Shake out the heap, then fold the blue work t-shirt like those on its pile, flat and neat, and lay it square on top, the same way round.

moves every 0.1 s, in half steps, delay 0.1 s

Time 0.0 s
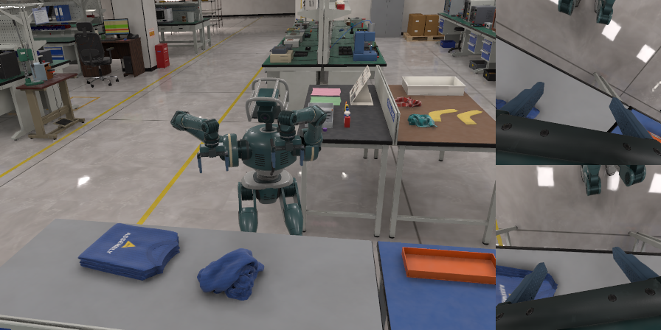C524 R451709696500600500600500509110e409666757 L536697676500600501600500509110e574660737

hold
R500496500 L500496500
R500488500e500488500 L500488500e500488500
R500478500e500476500 L500478500e500476500
R500468500e500466500 L500468500e500466500
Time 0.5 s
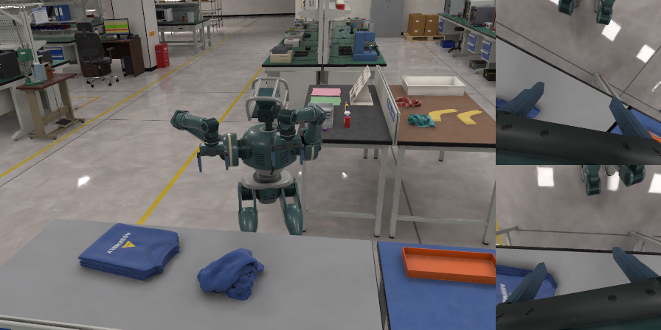C524 R451707696500600500600500509110e409665757 L536695676500600501600500509110e574660737

R500460500e500462500 L500460500e500462500
R500450500e503456501 L500450500e497460499
R500448500e503456501 L500448500e494460499
R500454500e500458500 L500456500e497460499
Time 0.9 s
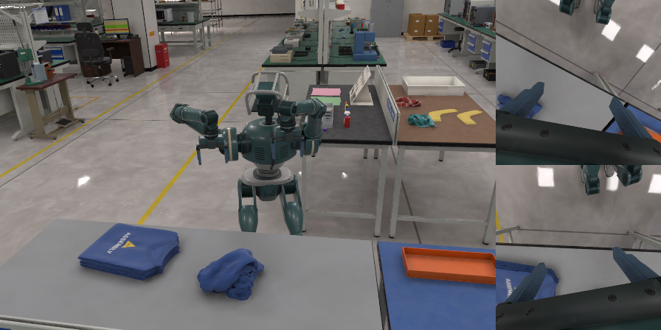C524 R451698696500600500600500509110e409657757 L536685675500600501600500509110e573652737

R500460500e500460500 L500462500e500460500
R500464500e500460500 L500464500e503460501
R500462500e500460500 L500460500e500460500
R500460500e500460500 L500458500e500460500
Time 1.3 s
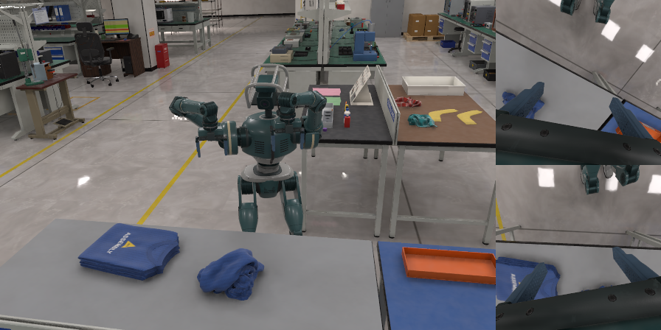C524 R451689696500600500600500509110e409648757 L536676676500600501600500509110e573643737

R500460500e500460500 L500460500e500460500
R500460500e500460500 L500462500e500460500
R500462500e500460500 L500462500e500460500
R500462500e500460500 L500462500e500460500
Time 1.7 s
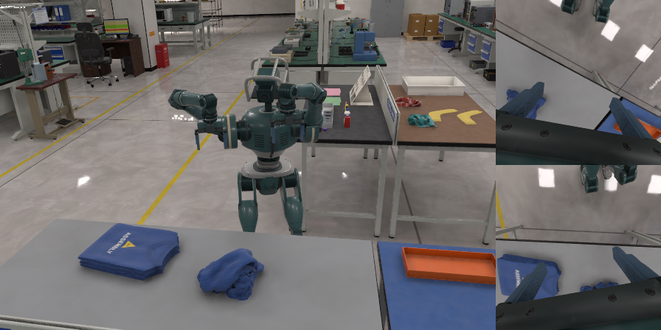C524 R451680696500600500600500509110e409639757 L536667676500600501600500509110e573634737

R500462500e500462500 L500460500e500460500
R500462500e500462500 L500460500e500460500
R500460500e500460500 L500460500e500460500
R500460500e500460500 L500462500e500460500
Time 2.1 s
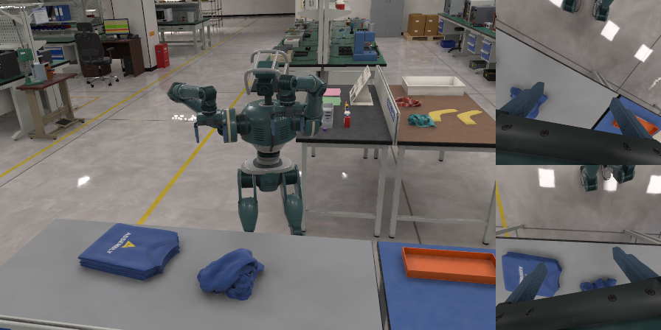C524 R451671696500600500600500509110e409630757 L536658676500600501600500509110e573625737

R500460500e500460500 L500462500e500460500
R500462500e500462500 L500462500e502460499
R500466500e497462499 L500464500e503460501
R500472500e496464498 L500472500e506458501
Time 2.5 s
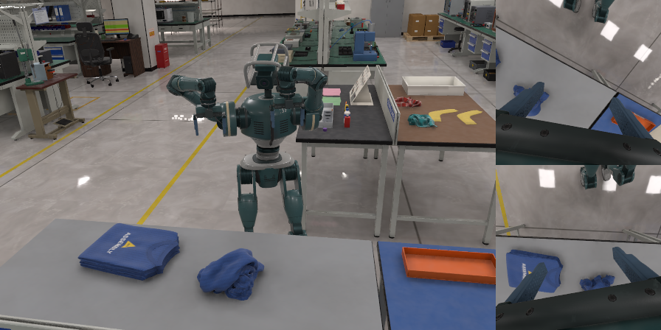C524 R451662696500600499600500509110e409621757 L536650676500600501600500509110e573616737

R500482500e497476499 L500482500e506472501
hold
hold
hold
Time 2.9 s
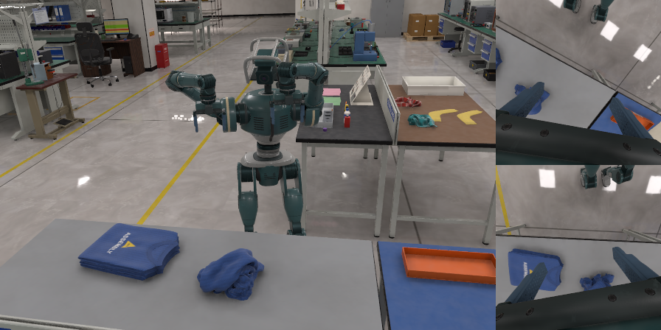C524 R451660696500600500600500509110e409616757 L536647676500600501600500509110e574610737

R500498500
hold
B501500499
B507501496
B518502491
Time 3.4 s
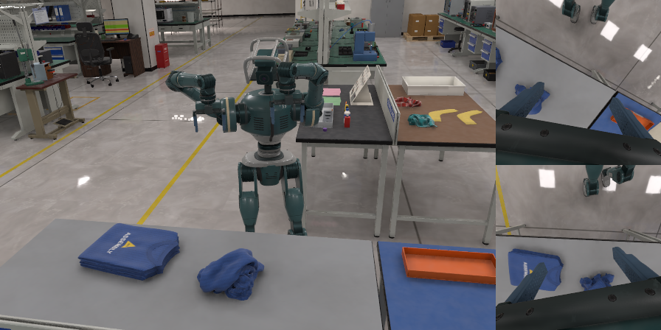C524 R451659696500600499600500508110e409616757 L536647675500600501600500509110e574611737

B530504484
B541505478
B550506473
B557506469
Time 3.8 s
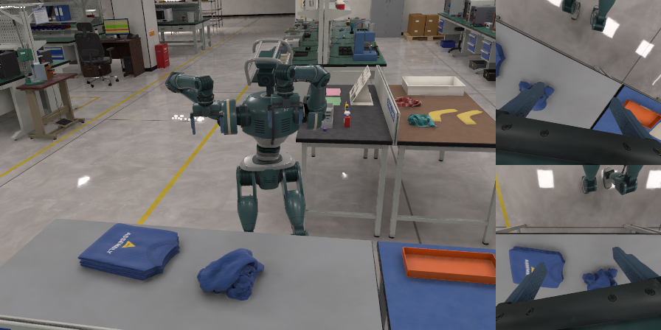C524 R449659686500600499600500503110e410616750 L532647660500600501600500504110e574611723

B561506466
B563506466
B563507466
B560507467
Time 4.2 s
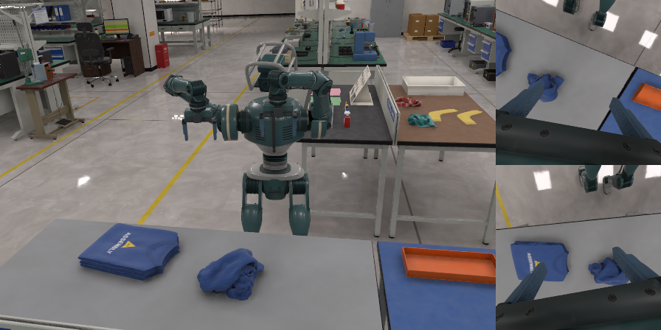C524 R442659667500600499600500493110e410616735 L523647633500600501600500493110e571611692

B555506470
B548505474
B539504478
B528503484
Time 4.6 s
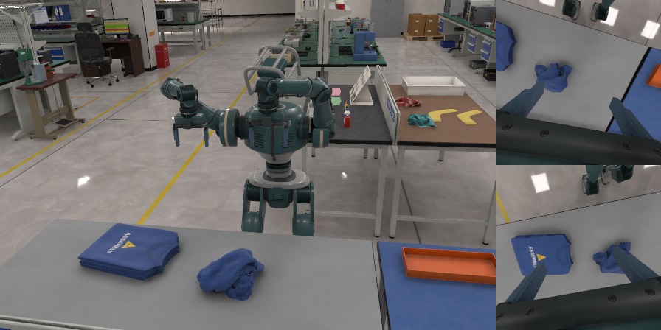C524 R436660650500600500599500484110e410616721 L513647609500600501599500485110e565611663

B516502491
hold
hold
hold
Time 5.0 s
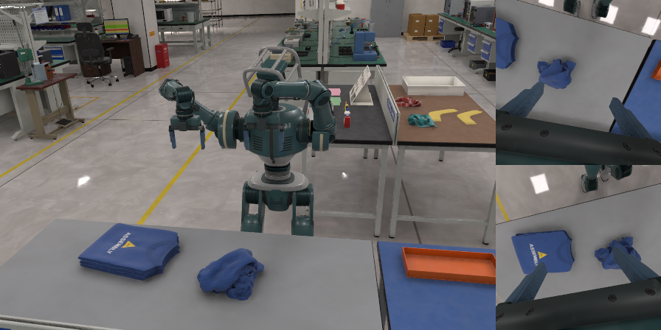C524 R433659647500600500598500482110e409616717 L510647604500600501598500482110e563611653

hold
hold
hold
hold
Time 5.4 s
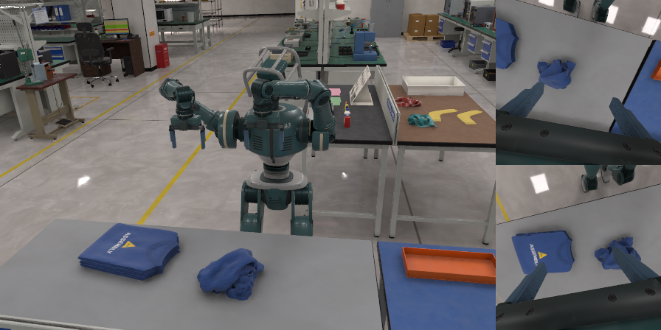C524 R434659647500600500598500482110e409616717 L510647604500600501598500482110e563611654

hold
hold
L500504500503498501500
L499506503504494502500
L501510504508492504500
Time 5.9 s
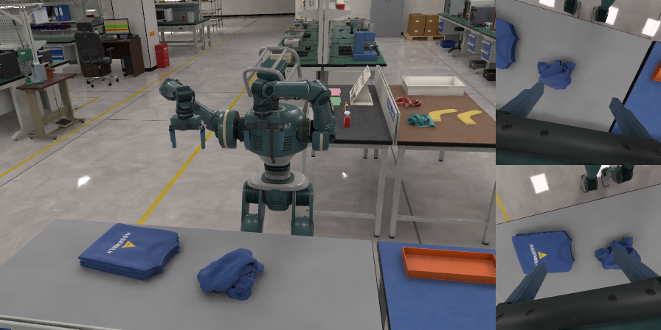C524 R434659647500600500598500482110e409616717 L510647604500600502599501484110e563611653

L502514506511490505500
L502518506514486507500e518512481
L500520507517482508500e520518477
L502522511520480508500e525518476
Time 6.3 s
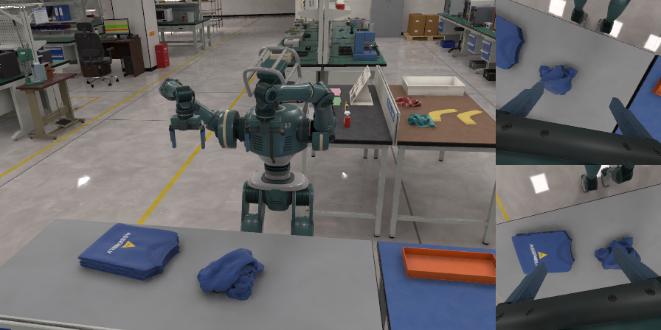C524 R434659647500600500598500482110e409616717 L510650606494599511600506493110e565612651

L502524513523478509500e527520475
L503524515527474508500e530524473
L504524517530472509500e533528470
L507522517533470507500e538530474
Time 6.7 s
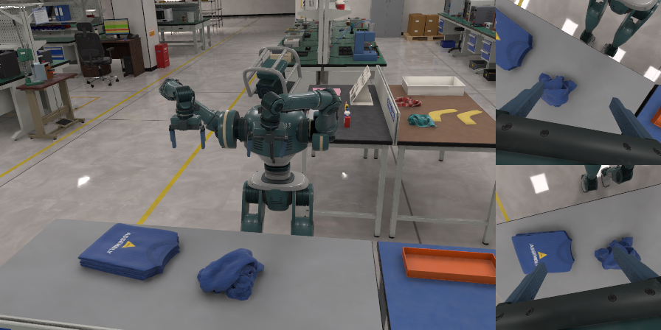C524 R434659647500600500598500482110e409616717 L511656609485595527598512513110e571617645

L509520520537466504500e540536470
L510518522540466502500e543540471
L515514522543464503500e548544470
L519510521546464500500e553548474
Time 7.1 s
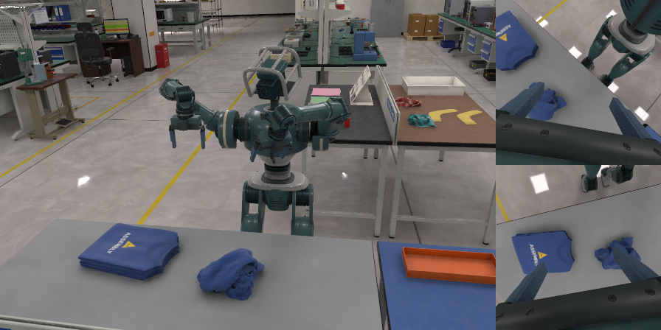C524 R434659647500600500598500482110e409616717 L512660613473584547591507541110e580624639

L522506522549464498500e554552476
L526502521552464494500e556554479
L531500518554464490500e555558482
L537496516557464488500e560560489
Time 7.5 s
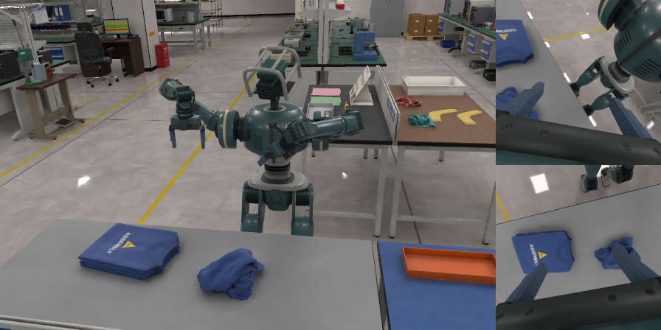C524 R434659647500600499598500482110e409616717 L518661618459563565576485563110e592635634

L543492517560466486500e563562494
L549488515561470483500e563564501
L556488511561472480500e562562506
L560486510562474478500e565564514
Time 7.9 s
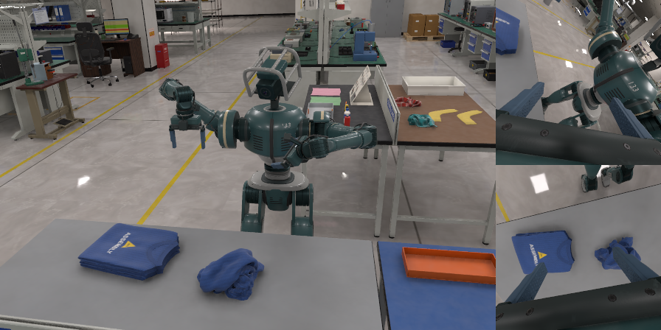C524 R434659647500600500598500482110e409616717 L528659621447537576555447564110e606649633

L566484511564478476500e565560521
L571486512564482474500e566558530
L575486515565484471500e564554534
Re500500500 L578484515564486469500e565550543
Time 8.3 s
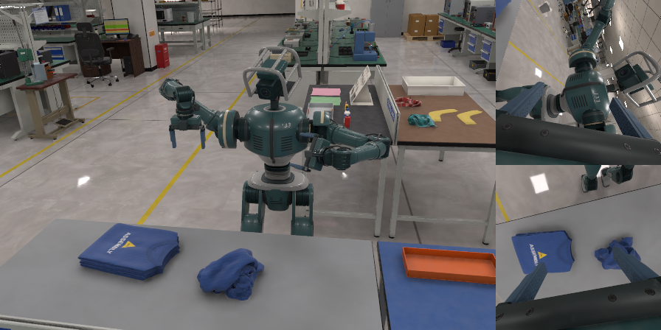C524 R434659647500600500598500482110e409616717 L543656624438510578533413538110e621662638

L577484518563490468500e563542551
L578484522561494466500e558536555
L577484525561496466500e556530559
L575482529560498464500e552524564
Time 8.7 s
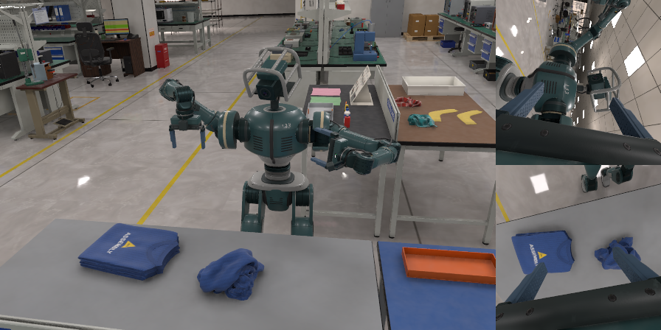C524 R434659647500600500598500482110e409617717 L560652629432490572508400494110e635672649

L567484532559502463500e547514562
L559494523563498460500e546504568
L551508507570492458500e544500572
L545514499575488454500e537492574
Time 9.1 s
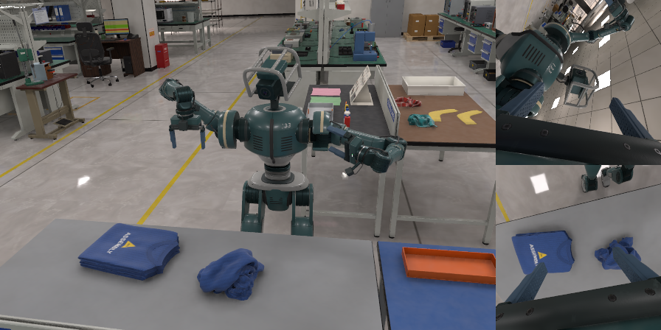C524 R433659647500600500598500482110e409616717 L574650634425479562481416449110e646675664

L538516499576490456500e533484574
L532514500576492459500e527472569
L524512500574492460500
L520510501574494463500
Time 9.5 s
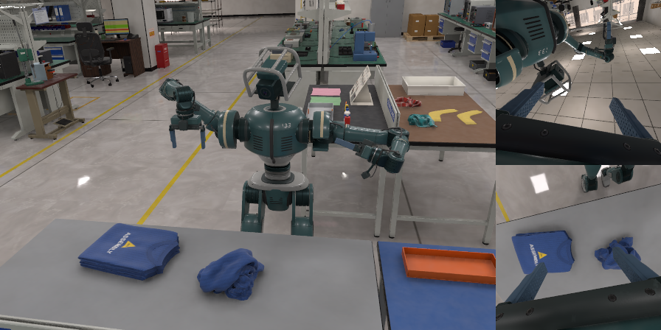C524 R434659647500600500598500482110e409616717 L581653634413475542467468411110e654671680

L516510502573494465500e509452552
L510508501571494466500e504444545
L504508499568496469500e499438534
L499508498568496471500
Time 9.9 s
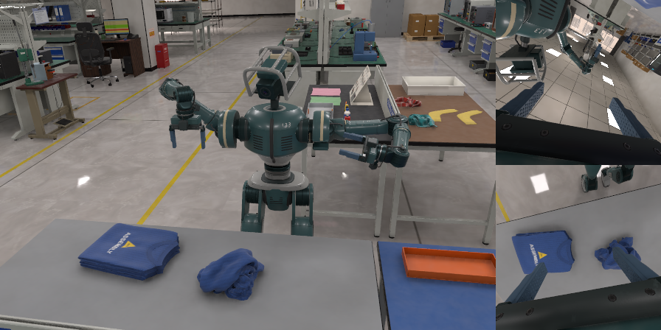C524 R434660647500600500598500482110e409616717 L584655635405481524471528409110e656660692

L496508498564496474500
L493510500560496474500e490446521
L492512498558496475500e486440514
L489512498555496478500e483444507
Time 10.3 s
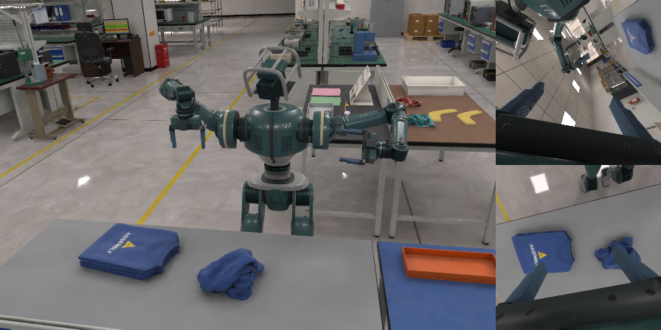C524 R434659647500600500598500482110e409616717 L583657634401491514484572433110e655648698

L486512497550496481500e483452504
L487512499547496483500
L487512499542496484500
L487510499538496484500
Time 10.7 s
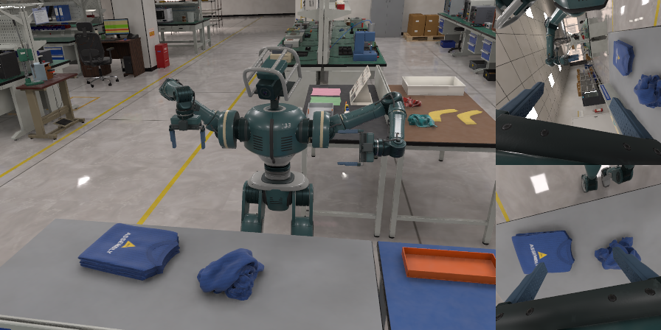C524 R434659647500600500598500482110e409616717 L580660634400501509498593465110e651637698

L487510499533496488500
L487510499528496488500
L490510499523498492500
L493508500519498492500
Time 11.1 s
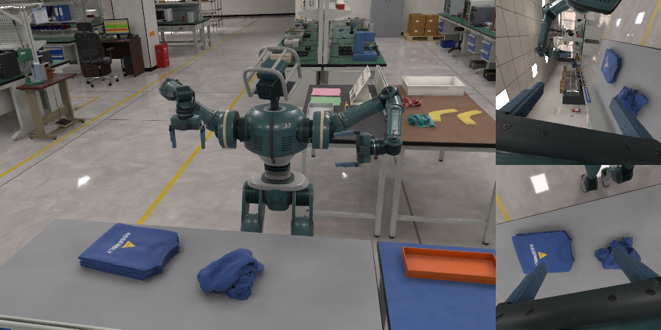C524 R434659647500600500598500482110e409616717 L577662634401509508508599488110e648631698

L494506499513498494500
L496504501509498496500
hold
hold
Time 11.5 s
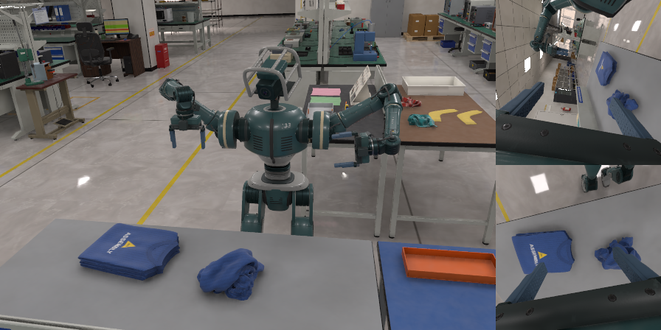C524 R434659647500600500598500482110e409616717 L576663634401512508512599498110e646628697

hold
hold
R502504499499502496500
R502508496495506489500
R501510494493510483500e488512515
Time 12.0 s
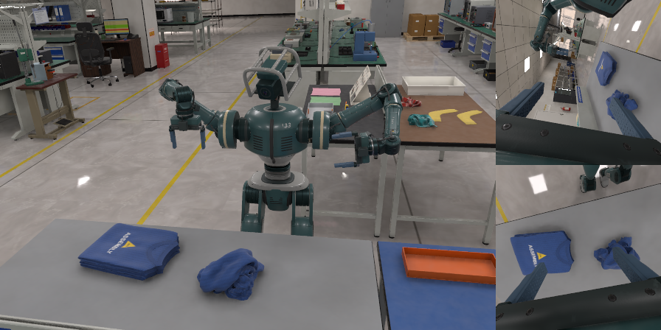C524 R434660647502600499598498481110e409617717 L576663634401512507512599498110e646628697

R503512493492514477500e489512519
R506514491490518471500e483520521
R508516487488520465500e478528525
R509516482488524457500e475534527
